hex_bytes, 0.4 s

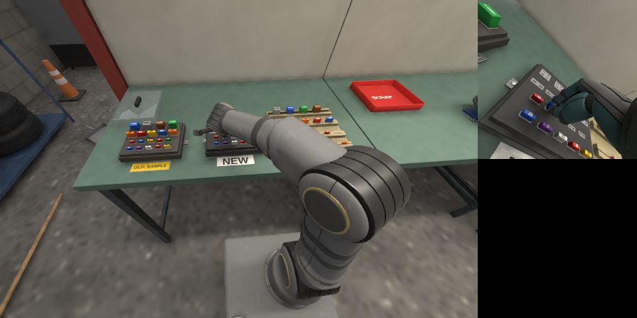R -47 457 471, -1 100 10, 5 -9 99, 0, tips 16 40 101, 20 50 107, 5 45 105. Base. Camera 505, 0 78 62, 100 0 0

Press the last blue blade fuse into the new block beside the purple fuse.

7EE80F7E7800800800FFF7E279684A80D835829807874848800800800
